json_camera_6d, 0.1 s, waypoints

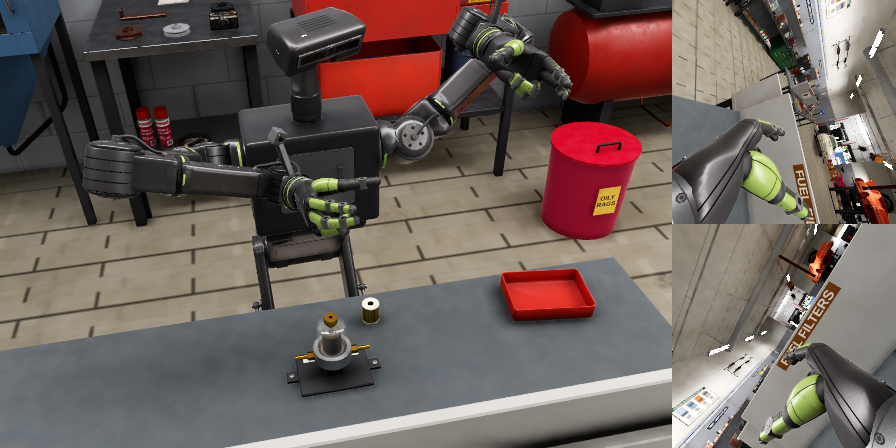R 41 -41 983, 91 -3 -41, -35 47 -81, 96, tips 15 -12 123, 24 105 124, 6 106 125, -10 40 66, -21 39 59. L 303 -235 989, -24 48 -84, -92 -40 3, 96, tips 15 12 123, 24 -105 124, 6 -106 125, -10 -40 66, -22 -39 60. Base. Camera 967, -4 -80 -60
{"right": {"position": [0.041, -0.041, 0.983], "rotation": [-0.221, -0.881, -0.418, -0.348, 0.472, -0.810], "gripper": 0.096, "thumb": [0.015, -0.012, 0.123], "index": [0.024, 0.105, 0.124], "middle": [0.006, 0.106, 0.125], "ring": [-0.010, 0.040, 0.066], "little": [-0.021, 0.039, 0.059]}, "left": {"position": [0.303, -0.235, 0.989], "rotation": [0.321, -0.780, -0.537, -0.917, -0.398, 0.030], "gripper": 0.096, "thumb": [0.015, 0.012, 0.123], "index": [0.024, -0.105, 0.124], "middle": [0.006, -0.106, 0.125], "ring": [-0.010, -0.040, 0.066], "little": [-0.022, -0.039, 0.060]}, "base": [0.000, 0.000, 0.000]}

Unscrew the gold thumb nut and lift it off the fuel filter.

{"right": {"position": [0.026, 0.003, 0.956], "rotation": [-0.548, -0.499, -0.671, -0.287, 0.866, -0.409], "gripper": 0.096, "thumb": [0.015, -0.012, 0.123], "index": [0.024, 0.105, 0.124], "middle": [0.005, 0.106, 0.125], "ring": [-0.010, 0.040, 0.066], "little": [-0.021, 0.039, 0.059]}, "left": {"position": [0.304, -0.235, 0.989], "rotation": [0.320, -0.780, -0.538, -0.917, -0.397, 0.030], "gripper": 0.096, "thumb": [0.015, 0.012, 0.123], "index": [0.023, -0.106, 0.124], "middle": [0.005, -0.106, 0.125], "ring": [-0.010, -0.040, 0.066], "little": [-0.021, -0.039, 0.060]}, "base": [0.000, 0.000, 0.000]}
